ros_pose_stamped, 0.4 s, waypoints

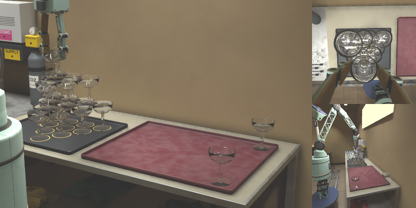R 637 161 1111, 0 0 -100, -25 -97 0, 81. Base. Camera -1003 -1030 1459, 88 40 -27, 42 -91 1
pose: {position: {x: 0.6368, y: 0.1615, z: 1.1108}, orientation: {x: 0.992, y: -0.128, z: -0.001, w: 0.001}}
gripper: {position: 0.0809}
base: {forward: 0.0000, left: 0.0000, turn_left: 0.000}

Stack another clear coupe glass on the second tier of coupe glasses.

pose: {position: {x: 0.6363, y: 0.1616, z: 1.1071}, orientation: {x: 0.992, y: -0.128, z: -0.002, w: 0.001}}
gripper: {position: 0.1051}
base: {forward: 0.0000, left: -0.0001, turn_left: 0.000}
